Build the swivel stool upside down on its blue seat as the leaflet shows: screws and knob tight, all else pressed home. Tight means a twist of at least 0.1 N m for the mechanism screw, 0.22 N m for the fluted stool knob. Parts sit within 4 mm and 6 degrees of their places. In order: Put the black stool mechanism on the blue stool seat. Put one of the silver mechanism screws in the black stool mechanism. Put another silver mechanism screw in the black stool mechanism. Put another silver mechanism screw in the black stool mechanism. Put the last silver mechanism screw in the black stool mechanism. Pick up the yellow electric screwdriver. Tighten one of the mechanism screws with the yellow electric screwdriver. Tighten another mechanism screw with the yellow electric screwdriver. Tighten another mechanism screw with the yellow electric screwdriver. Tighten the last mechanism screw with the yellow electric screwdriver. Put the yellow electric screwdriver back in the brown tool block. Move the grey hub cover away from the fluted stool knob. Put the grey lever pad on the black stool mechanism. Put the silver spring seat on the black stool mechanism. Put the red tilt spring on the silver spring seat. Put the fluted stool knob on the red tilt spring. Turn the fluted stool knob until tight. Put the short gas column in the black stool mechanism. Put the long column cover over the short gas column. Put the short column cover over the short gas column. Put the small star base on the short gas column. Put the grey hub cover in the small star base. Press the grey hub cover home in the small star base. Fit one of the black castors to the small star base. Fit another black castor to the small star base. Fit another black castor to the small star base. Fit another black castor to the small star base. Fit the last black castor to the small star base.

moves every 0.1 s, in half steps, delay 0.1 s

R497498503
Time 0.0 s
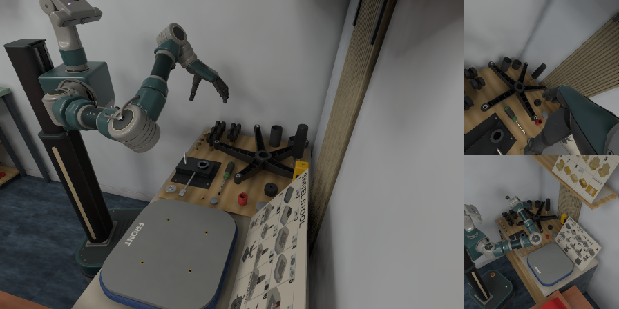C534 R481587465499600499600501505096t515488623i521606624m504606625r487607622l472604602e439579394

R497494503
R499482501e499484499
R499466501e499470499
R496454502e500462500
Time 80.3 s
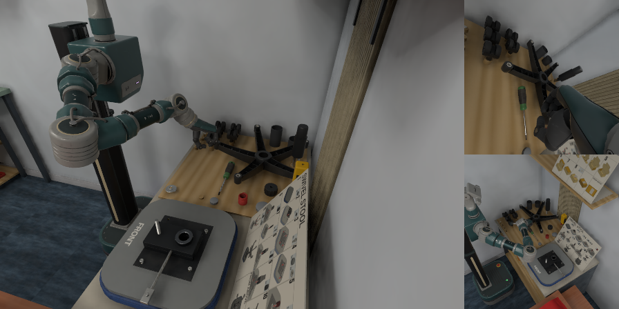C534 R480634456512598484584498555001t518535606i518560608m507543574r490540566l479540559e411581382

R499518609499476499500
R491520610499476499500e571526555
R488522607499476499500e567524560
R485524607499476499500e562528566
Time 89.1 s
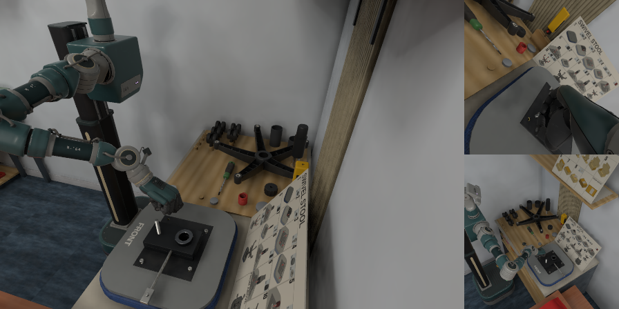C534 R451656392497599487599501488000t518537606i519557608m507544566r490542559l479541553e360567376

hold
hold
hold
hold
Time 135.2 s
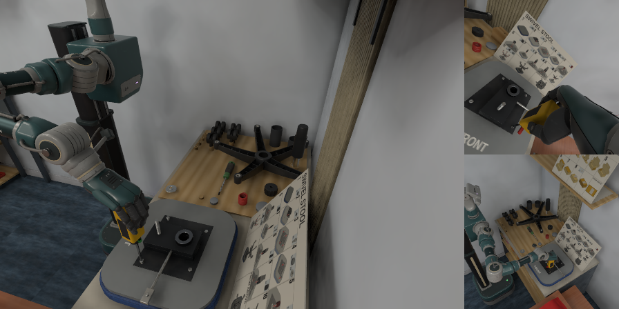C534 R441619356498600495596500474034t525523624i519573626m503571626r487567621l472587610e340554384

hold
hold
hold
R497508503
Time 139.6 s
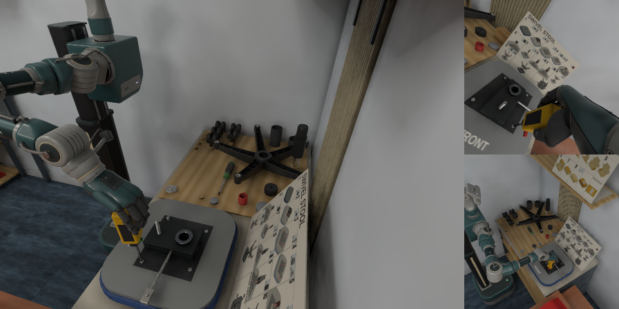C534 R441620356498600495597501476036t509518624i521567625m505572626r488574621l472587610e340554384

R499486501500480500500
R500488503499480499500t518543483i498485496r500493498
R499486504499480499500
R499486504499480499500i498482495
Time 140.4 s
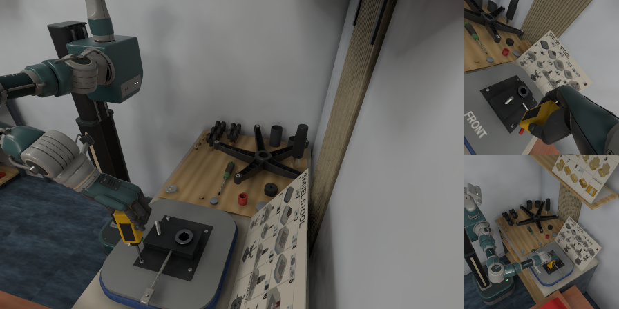C534 R441620355500600495600501510035t523522624i519573626m504572626r487571620l472587610e341557383

R497484506499488499500t496537485i501477493m501488496r501498501
Rr501498500
hold
Ri500476493r500496499
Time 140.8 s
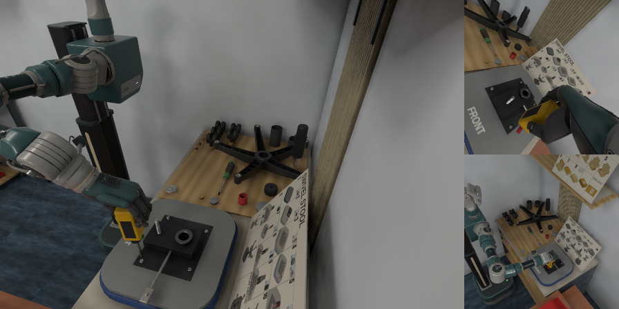C534 R441618355502600494598500520034t525523624i520574626m504571626r488569621l472587610e342557383

hold
hold
hold
hold
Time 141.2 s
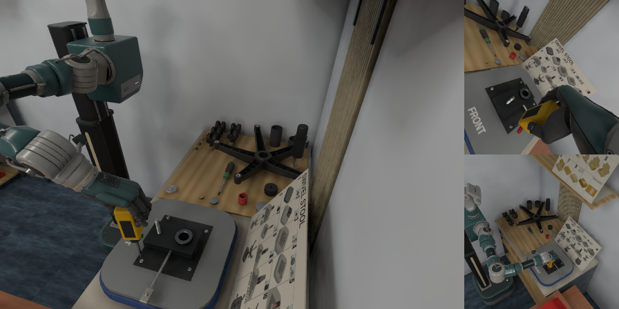C534 R441618355501600495598500519034t525523624i520573626m504572626r487569621l472587610e342557383

hold
Rt497537485
R499486504
R499464504
R496440507500502500500
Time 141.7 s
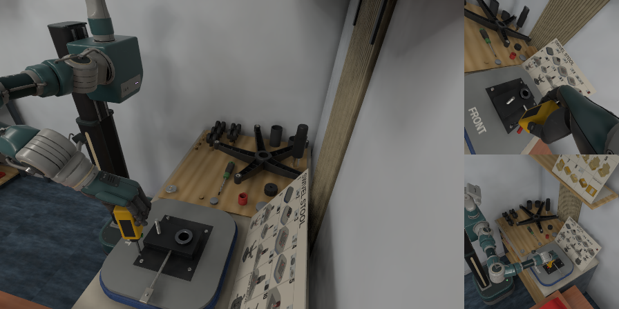C534 R440617356500600495598501519034t525523624i520573626m504572626r487569621l472587610e342557383

R491422516499504501500
R489426536497510500500
R491450567499520499500t498537485
R498476592499528499500e469484520
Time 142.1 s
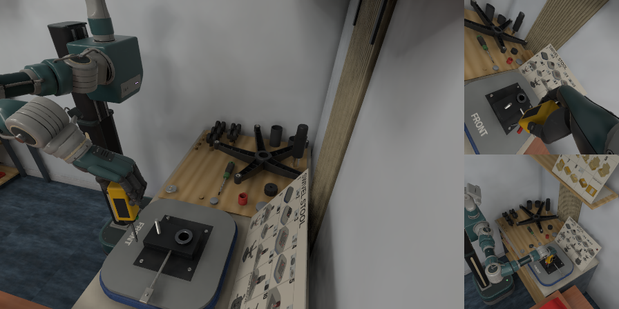C534 R439604359500600494599501515034t525523624i520573626m504572626r487569621l472587610e339556384

R511492601497530500500e485488511
R524498602497528500500e504492498
R530500602499528499500e521498489
R535506593499528499500e540512477
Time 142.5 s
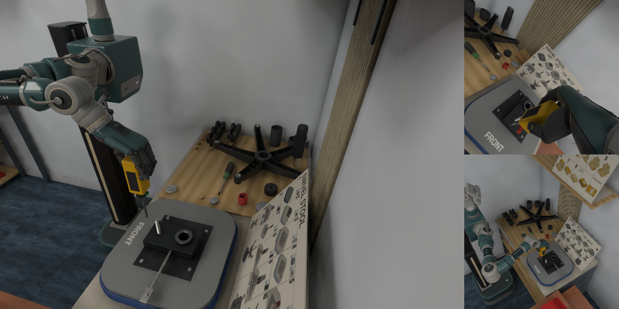C534 R442601381499600491600501492034t525523624i520574626m504571626r487569621l472587610e336553387

R545524573500528500500
R544540547500522500500t499537485m500489496
R528552522500512500500
R508550509
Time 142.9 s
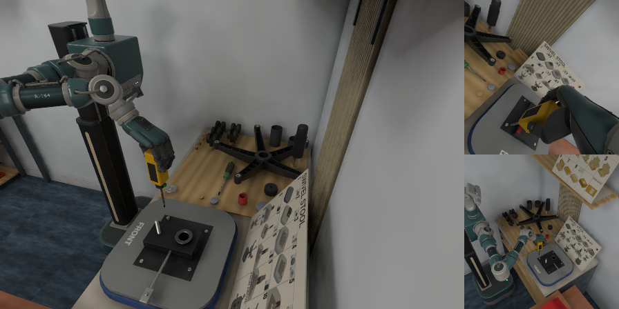C534 R451608394498600491597500475034t526523624i520574626m504571626r487568621l472587610e348557380

R497542503
R496526502
R499510501
hold
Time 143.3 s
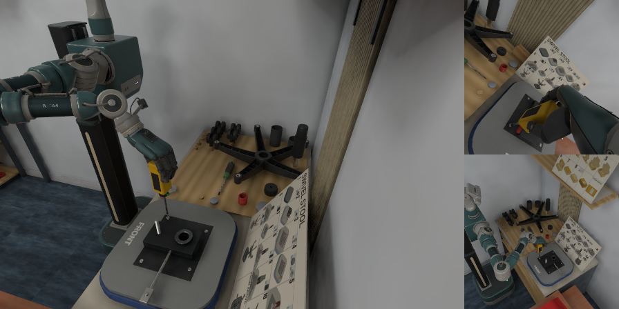C534 R451616394497600491597500475034t526523624i520574626m504571626r487568621l472587610e350558379

hold
R499496504
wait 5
R499500501499502499500
R500504500
R500506500
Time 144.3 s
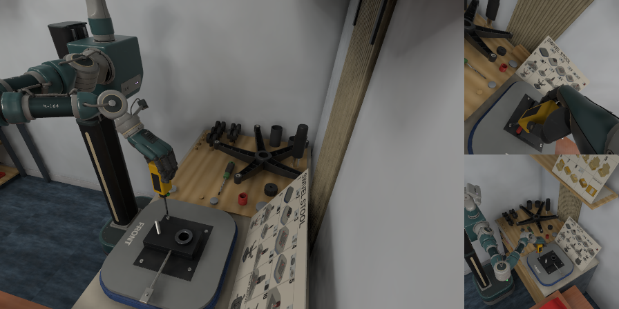C534 R451616395498600491597500475034t526523624i520574626m504571626r487568621l472587610e350558379

R500506500
R500508503
R499508504
R497508503
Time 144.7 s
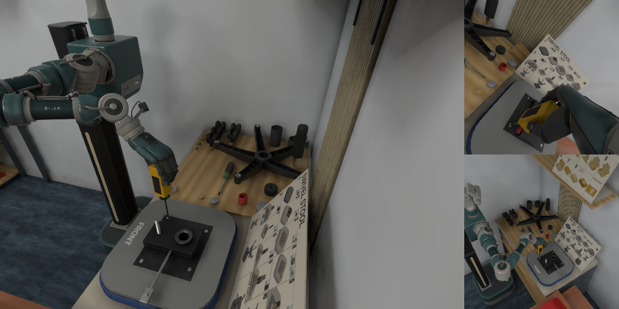C534 R451618394498600491597499474034t527523624i520574626m504571626r487568621l472587610e350558379

R499508501
hold
hold
hold
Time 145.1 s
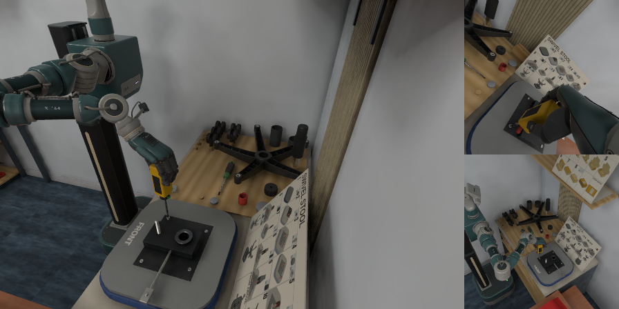C534 R451618394498600490597499474033t527524624i520574626m504571626r487568620l472587610e350558379

hold
R499506501
hold
hold
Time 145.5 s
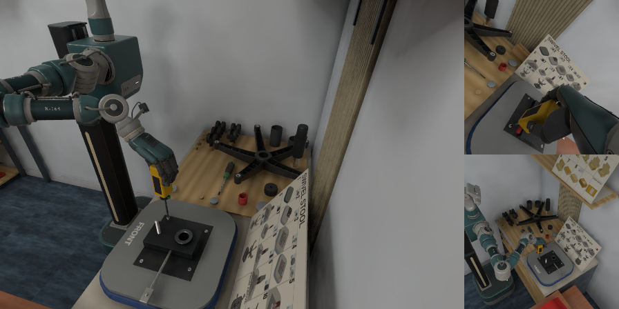C534 R451619394498600491597499474033t527524624i520574626m504571626r487568620l472587610e350558379

R497508503
hold
hold
hold
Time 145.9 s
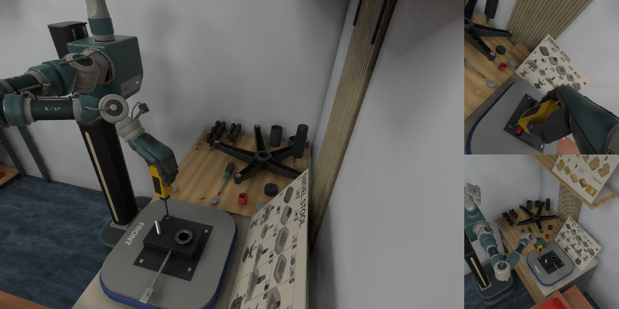C534 R451619394498600490597499474033t527524624i520574626m504571626r487568620l472587610e350558379

R499506501
hold
hold
R499508501
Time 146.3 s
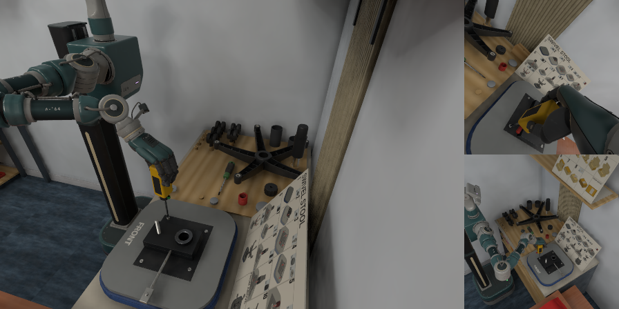C534 R451619394498600491597499474033t527524624i520574626m504571626r487568620l472587610e350558379

hold
R497506503t496536486r501496499
hold
hold
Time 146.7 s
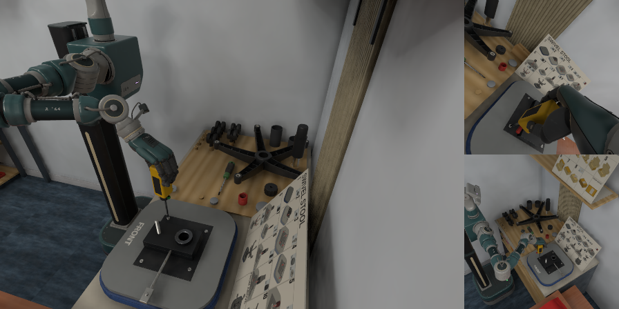C534 R451619394498600491597499474033t527524624i520574626m504571626r487568620l472587610e350558379

R499508501
hold
hold
hold
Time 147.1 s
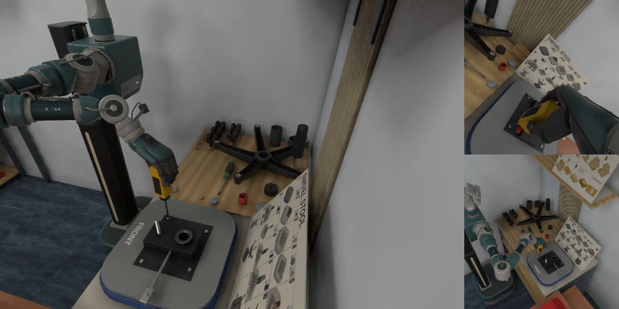C534 R451619394498600490597499474033t527524624i520574626m504571626r488568620l472587610e350558379

hold
hold
hold
hold
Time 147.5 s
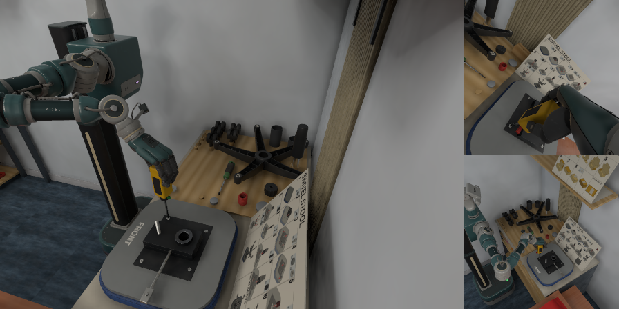C534 R451619394498600491597499474033t527524624i520574626m504571626r488568620l472587610e350558379

hold
hold
hold
R499508504
